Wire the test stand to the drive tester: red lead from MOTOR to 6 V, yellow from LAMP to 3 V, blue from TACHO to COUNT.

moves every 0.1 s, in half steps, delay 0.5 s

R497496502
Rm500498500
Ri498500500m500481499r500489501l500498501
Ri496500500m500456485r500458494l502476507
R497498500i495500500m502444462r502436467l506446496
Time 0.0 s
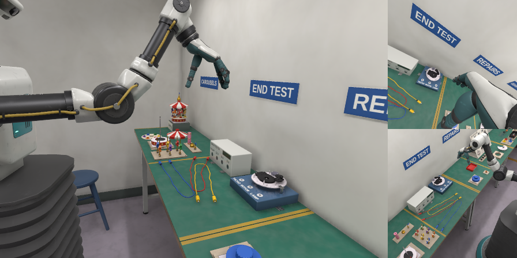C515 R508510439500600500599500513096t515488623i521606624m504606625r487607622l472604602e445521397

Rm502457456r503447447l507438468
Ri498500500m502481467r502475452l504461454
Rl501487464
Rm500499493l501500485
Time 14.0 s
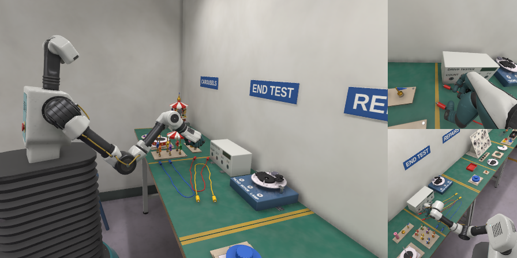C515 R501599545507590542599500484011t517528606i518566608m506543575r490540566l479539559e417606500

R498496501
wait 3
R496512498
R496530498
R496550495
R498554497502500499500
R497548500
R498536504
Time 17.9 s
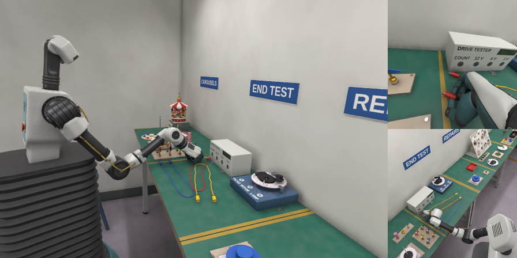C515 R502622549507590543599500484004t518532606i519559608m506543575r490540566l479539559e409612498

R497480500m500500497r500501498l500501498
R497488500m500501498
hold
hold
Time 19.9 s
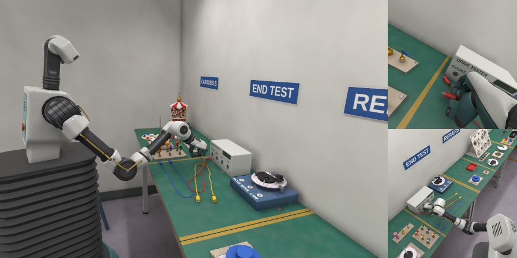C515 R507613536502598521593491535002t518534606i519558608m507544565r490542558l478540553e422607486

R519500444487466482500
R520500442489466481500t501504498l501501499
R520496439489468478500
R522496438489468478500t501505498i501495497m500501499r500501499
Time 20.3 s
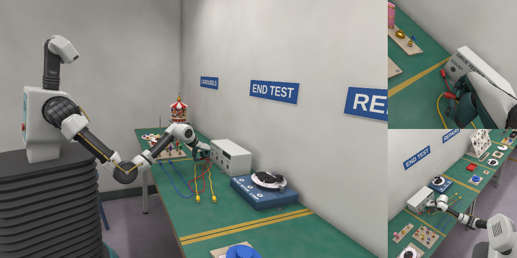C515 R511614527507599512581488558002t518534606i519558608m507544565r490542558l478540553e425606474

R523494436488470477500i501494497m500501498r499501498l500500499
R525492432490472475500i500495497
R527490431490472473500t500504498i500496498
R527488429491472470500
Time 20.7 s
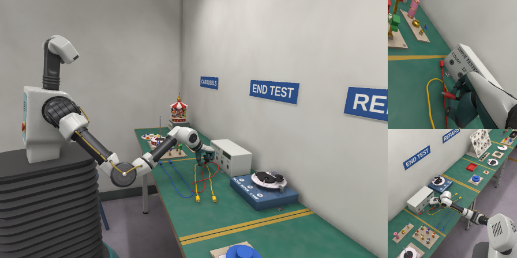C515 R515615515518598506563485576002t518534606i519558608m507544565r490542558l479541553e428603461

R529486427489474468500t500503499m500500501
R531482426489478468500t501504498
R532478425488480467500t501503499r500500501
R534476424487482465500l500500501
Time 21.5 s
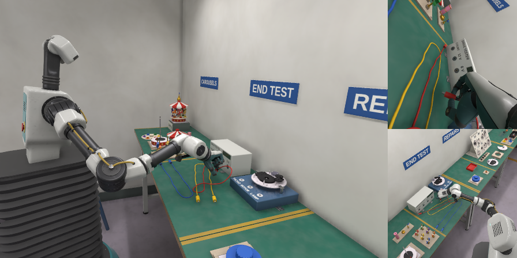C515 R529611488552586504523482596003t518534606i518558608m507545564r489543557l478541552e429587430

R546470427485492462500
R558472434486494463500
R568478444485496466500
R567490466488498477500
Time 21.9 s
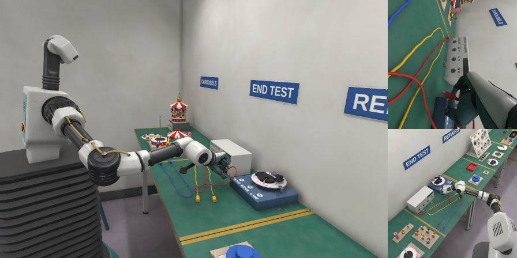C515 R537606473571571504508486599002t518533606i518558608m507544565r490542558l478541553e428574418

R554500493492500486500t500504498l501500500
R532502507t500505498i501495498m500501499
R512498506498500497500t500504498r500500499l501500499
Ri501496498
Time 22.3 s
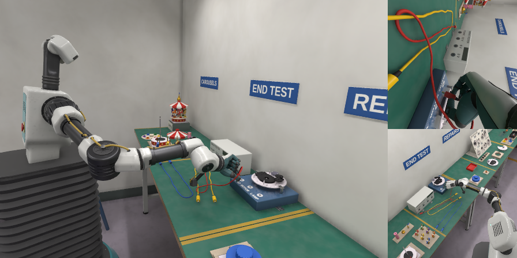C515 R549601458586551502501495600002t518533606i518558608m507544565r490542558l478541553e429568416

hold
Rm500499501l500500501
Rr500500501
hold
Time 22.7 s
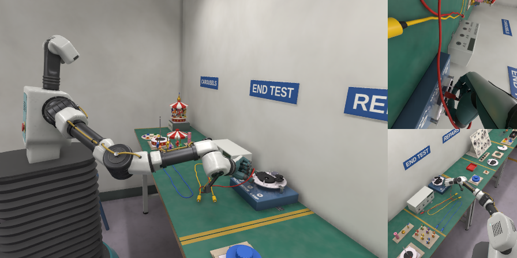C515 R559601456590543500500499600002t518533606i518558608m507545565r490543558l478541553e436575430

hold
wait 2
R494494499
hold
hold
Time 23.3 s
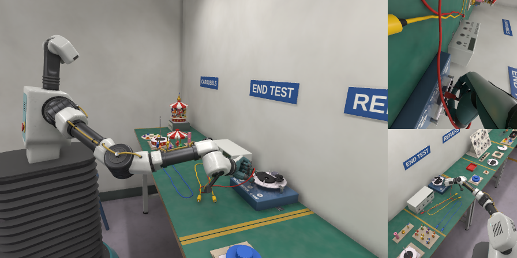C515 R559601456590543500500499600002t518533606i519558608m507544565r490542558l478541553e437575431

hold
R494498502500500493500t500505498i501495498
R492502503501500487500m500501499r500500499l500500499
R494504502502500486500m500501498
R496502501502500489500r500501498
R496504501
R494506502
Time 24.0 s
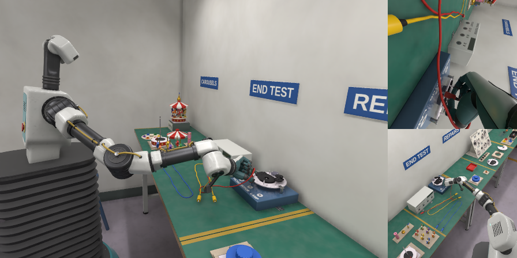C515 R559601456591543500500499600002t518533606i519558608m507544565r490542558l478541553e437575431

R494508502
R496506501
R496504501
hold
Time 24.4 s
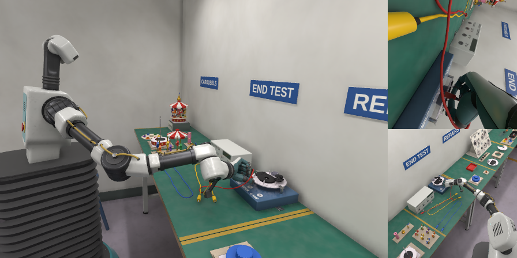C515 R559602456594535500500498600003t518534606i519558608m507545563r490543557l478541552e435576429

Rt500506497i500494497l501501499
Rt501507497i501493497
Rt501508497i501492496
Rt502509496i502491495m500500499
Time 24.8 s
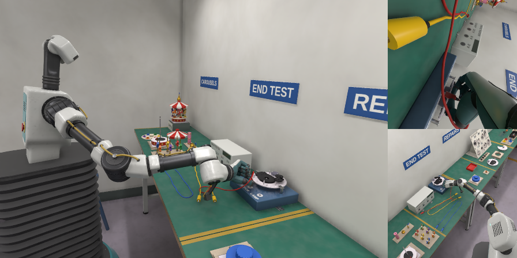C515 R559604456594534501500498600003t518534606i519558608m507545563r490543556l478541552e435577429

Ri502490495
Rt501511495i502490494
hold
R496502501t502518490i503483489m500500501r500500501l500499501
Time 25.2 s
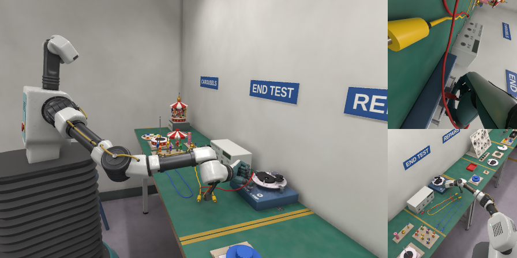C515 R559604456594535501500498600002t517534606i519557608m507545563r490543556l478542551e435577430

R496508498t504526482i506476482
R495514496t505528479i506474479
R495518494t505528480r500500499
R495522494l500501499
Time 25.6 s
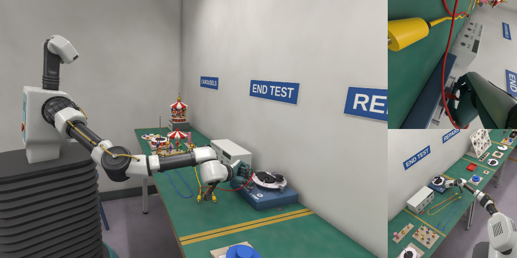C515 R559604456594535501500498600002t517534606i519557608m507545562r490543556l478542551e435577430

R495524494i507473478m500500499
R495520494t506527480i507472478
hold
R495512496
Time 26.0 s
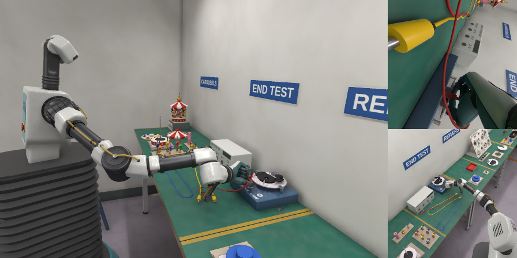C515 R559605456594534501500498600000t516536605i518557608m507545563r490543557l478541552e435577430

R496502501
R497496502
hold
R496496501
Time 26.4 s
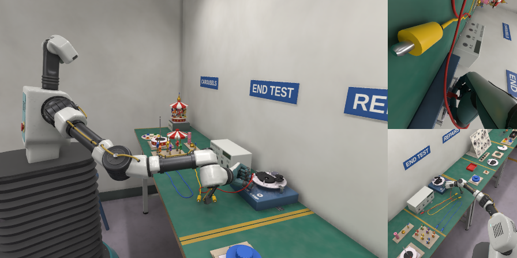C515 R559607455594534501500498600000t515538605i518559608m507545563r490543556l478542551e436577431

hold
hold
R494494499
R494492499
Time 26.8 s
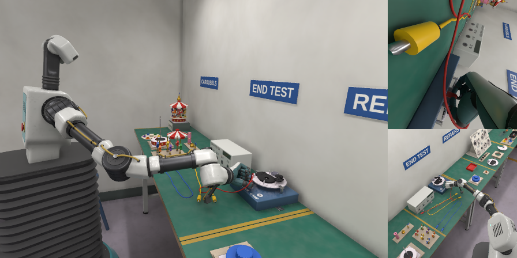C515 R559606455594535501500498600000t516538605i518559608m507545562r490543556l478542551e435577431

hold
Rt505525481i507472479
Rt504522485i506475483m500501499r500501499l500500499
Rt504518488i505478486m500501498r500501498l500501498
Rt503514491i504482490
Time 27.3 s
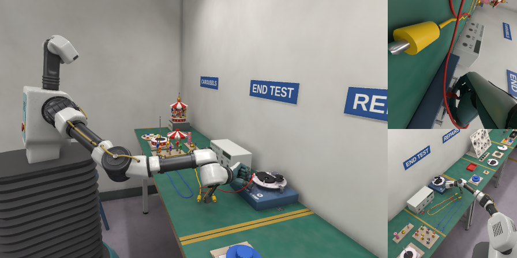C515 R559606455594535501500498600000t516538606i518559608m507545562r490543556l478542551e435577430

Rt503516490i504481489l501500500
Rt503519488i505479487m500499501r500500501
Rt503517489i504481488m500499502r500499502
R497496500t501507495i502491494m500498506r500499503l501498503
Rt501496500i500503499m499499508r500497507l501497508
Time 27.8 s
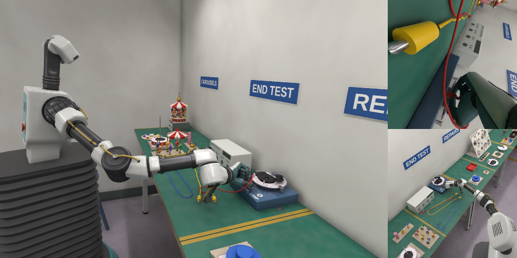C515 R559606455594535501500498600000t517537606i518559608m507546562r490544555l477542550e435577430

Rt500491502i499508500m499500508l501498506
R492496499t500491503i499509500m500500506r500498508l500499504
R487494499t500493501i499507500m500500502l500500502
R477480502501500502500t500498499i500502500m500499504r500500502
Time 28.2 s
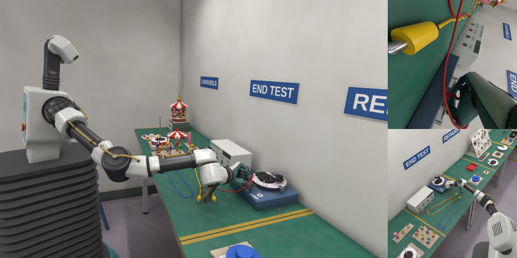C515 R559606455594535501500498600000t517536606i518558608m507545562r490543556l478542550e435577430

R460462506504500505500i500499500r500500501l500500502
R446448517508502514500t500501499
R439448529513504525500
R442456539519504533500l501500501
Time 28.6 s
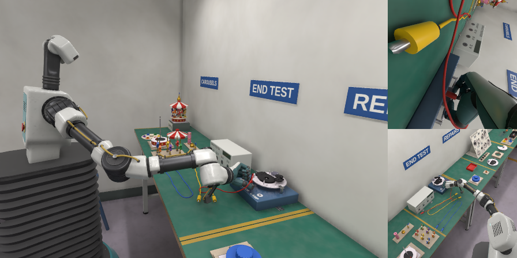C515 R559606455594535500500499600012t517528608i518566608m506544571r490540564l479540557e435577430

R449468542521506536500
R456478542520508538500
R460482541517510537500
R465486540517510537500
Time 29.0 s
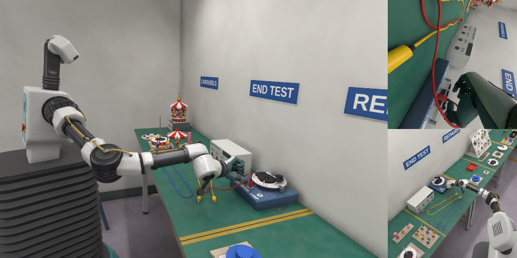C515 R551600457591541501501495600012t518527606i518566608m506543574r490540566l478539559e430572419

R465490540516512536500
R466492542516514536500
R466494542514514537500
R468494541514516537500
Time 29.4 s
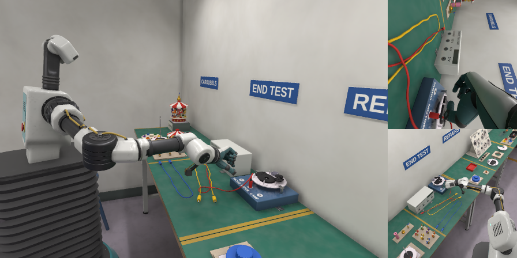C515 R542595465579561504508483598012t518528606i518566608m506543574r490540566l479539559e428558412

R468496541513516535500
R469498542510518535500
R470498544510520535500
R472498543510522535500
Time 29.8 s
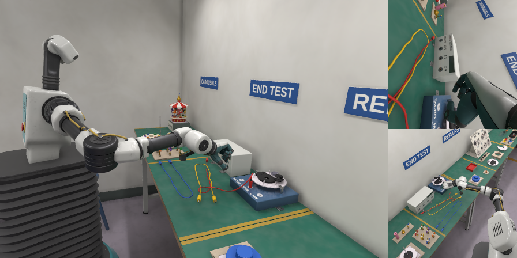C515 R535595473562578505522477595012t518528606i518566608m506543574r490540566l479539559e428560413

R473498541509522533500
R473498541506524533500
R473498541505524531500
R473498541505526531500
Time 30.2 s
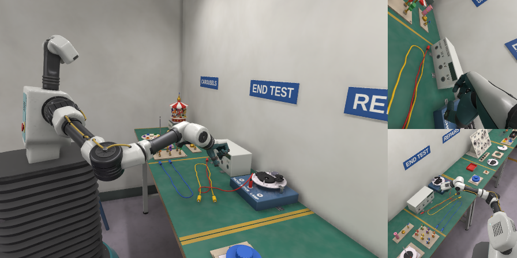C515 R528596481541591506538477590012t518528606i518566608m506543574r490540566l479539559e430570419

R476500542505528528500
R476500542505530528500
R477500544503530528500
R479498542501530526500
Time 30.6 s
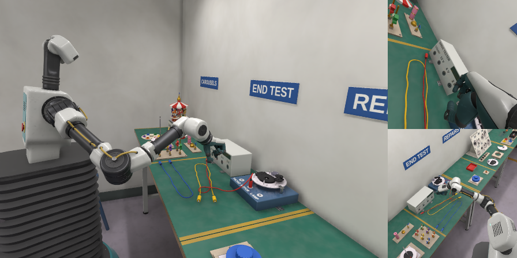C515 R523596490520598506557483581012t518528606i518566608m506543574r490540566l479539559e434580430

R480500541503532525500
R480500541502534523500
R482500540501534522500
R483498542500534520500
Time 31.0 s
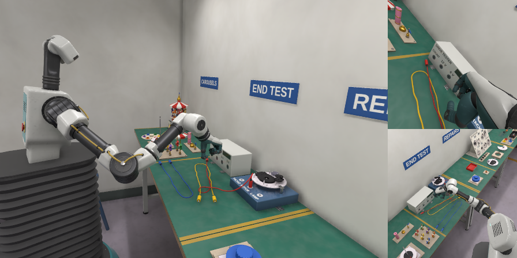C515 R518597498502600508574493567012t518528606i518566608m506543574r490540566l479539559e436586442

R485500541500536517500
R485500541500536517500
R486500539499538516500
R486500539499538513500
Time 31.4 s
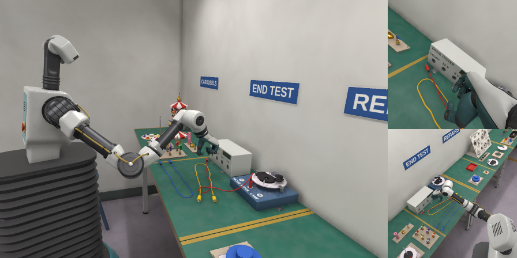C515 R513598507487598511587506549012t518528606i518566608m506543574r490540566l479539559e438590457

R489502540498538511500
R491502539500540510500
R491500539499540508500
R491502536499540506500
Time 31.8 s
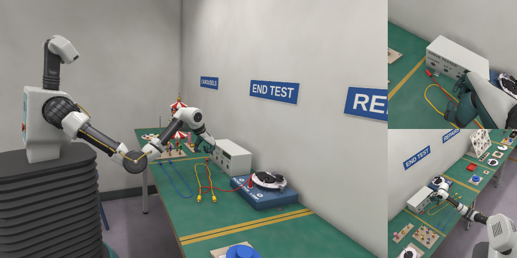C515 R511598515477596516595518526012t518528606i518566608m506543574r490540566l479539559e438592471

R493502535498540504500
R495504534500540503500
R496502535500540500500
R495506534499540498500
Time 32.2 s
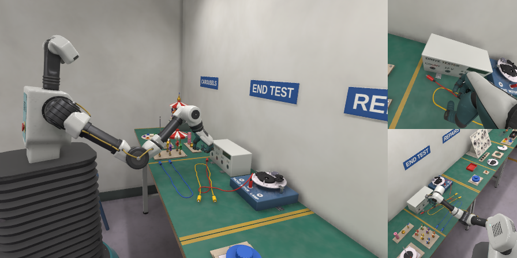C515 R509599523475594523597526499012t518528606i518566608m506543574r490540566l479539559e436593484

R496504532500540497500
R498506531499540496500
R499508530501542494500
R502510530501540492500
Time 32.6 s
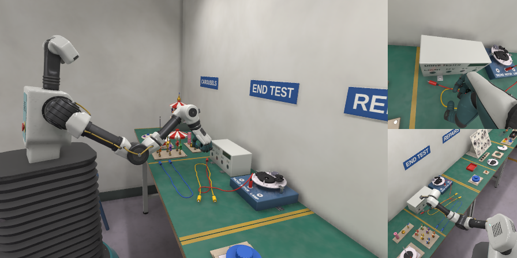C515 R508600530479594528592528473012t518528606i518566608m506543574r490540566l479539559e433592495

R505512531503540490500
R508516531503540490500
R513522532502540489500
R522526531502532489500
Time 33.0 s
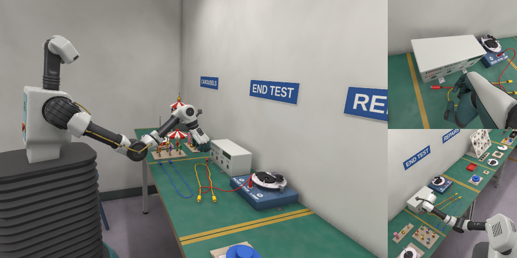C515 R509602537490594533581527448012t518528606i518566608m506543574r490540566l479539559e430591504

R533528528501524492500
R530522521503514493500
R517510510502508496500
R504502502
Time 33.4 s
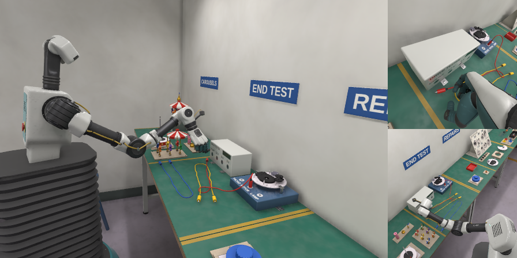C515 R511606543505593535565523428012t518528606i518566608m506543574r490540566l479539559e426589511

hold
hold
hold
hold
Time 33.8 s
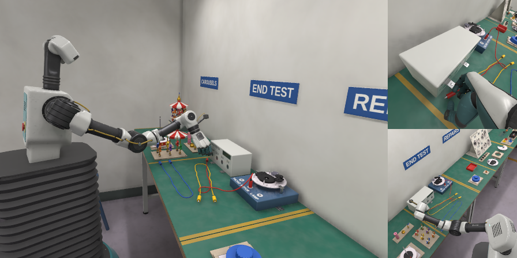C515 R517611548515593534555521419012t518528606i518566608m506543574r490540566l479539559e427584515

hold
R498496501
R500498500
hold
R497496500
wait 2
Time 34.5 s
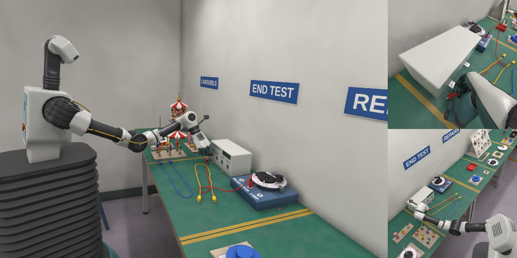C515 R518612548516592535554521419012t518528606i518566608m506543574r490540566l479539559e427584515

R502514503499508498500
R510528507499514498500
R510534507500512500500
R507524503500506500500
R500514500
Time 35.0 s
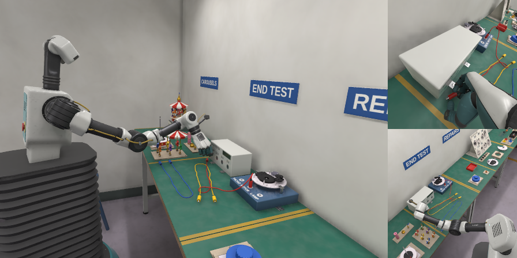C515 R518612548516592535554521419012t518528606i518566608m506543574r490540566l479539559e427584515

R497506500
hold
hold
R494496499500498500500
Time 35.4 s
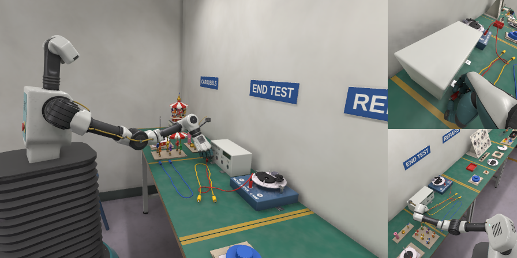C515 R520617549518593533549521415012t518528606i518566608m506543574r490540566l479539559e428581517

R492496499500494500500
R488496497501486502500
R485496496503478500500
R484498494504470499500
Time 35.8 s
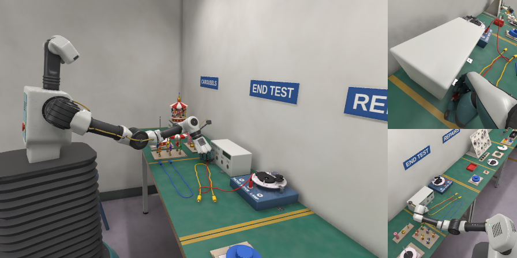C515 R520619549519593533548521415012t518528606i518566608m506543574r490540566l479539559e428581517

R481500494503466498500
R481500494501462494500
R479500495497460490500
R479500495496460488500
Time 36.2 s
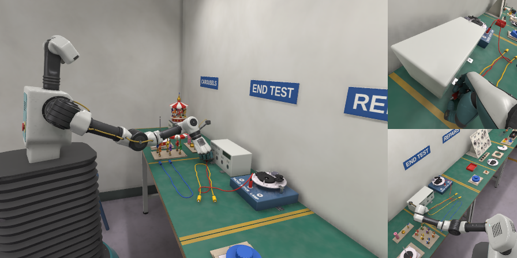C515 R519619549517593534552521417012t518528606i518566608m506543574r490540566l479539559e427583516

R481500494497460485500
R483502493497460485500
R483502493498460484500
R485502493497460485500m500501500
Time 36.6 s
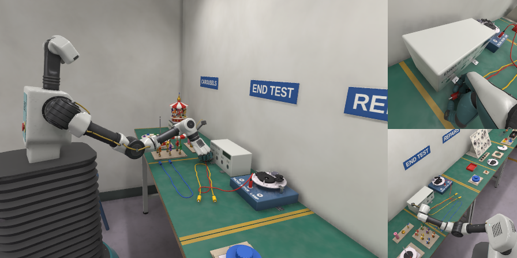C515 R516620548510592539569522431012t518528606i518566608m506543574r490540566l479539559e424592511

R485504493497462485500
R487504492496462488500
R487504489497464490500
R491502491498466494500
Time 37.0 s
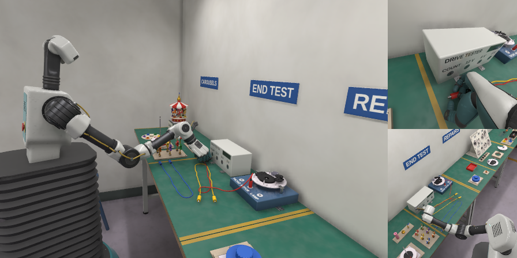C515 R513620547508592539587512453012t518528606i518566608m506543574r490540566l479539559e419601505

R493500493500470497500i500499500m500500501
R495500496501480502500
R496500498501490502500i500498500
hold
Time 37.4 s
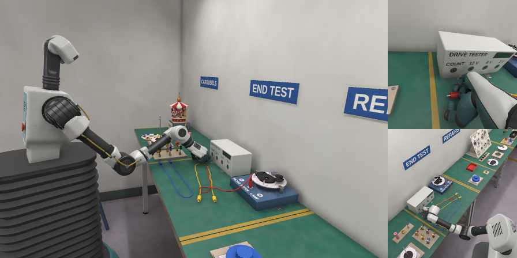C515 R510621545507592538597502478012t517528606i518567608m506544574r490540566l479539559e416607498

hold
Rm500500502
hold
Rr499500501
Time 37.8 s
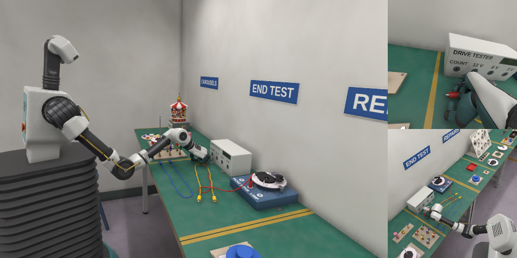C515 R509622544502592539600499498012t517528606i518567608m506544574r490540566l479539559e417609491

hold
hold
R500498500500486500500i500498499
R503496498501472502500
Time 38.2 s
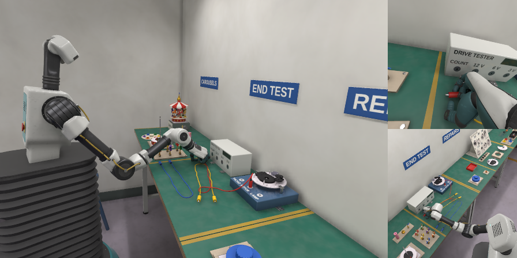C515 R509621544501592539600499500012t517528606i517566608m506543574r490540566l479539559e417609491

R506496495501464502500
R506498495501464502500r501500500
R508500497500464500500i499500500
R506502498500470500500i500501500m500501500
R502502499500482500500
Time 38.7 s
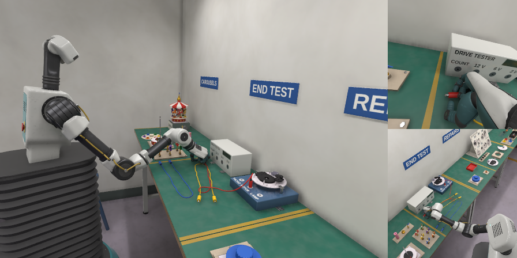C515 R509622544499592539600499506012t517528606i517566608m506543574r490540567l479539560e418609490

hold
Rt499500501
Rt499505501i500496501
hold
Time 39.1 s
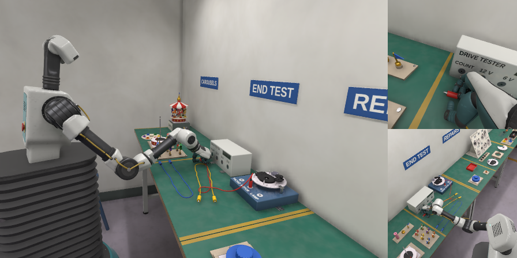C515 R511622543488592537595500530011t518528606i517565607m506543575r490540567l479539560e424606485

Ri500495500m500499500
R497502500i501495500
Ri501495500
Rt499502500i500495500
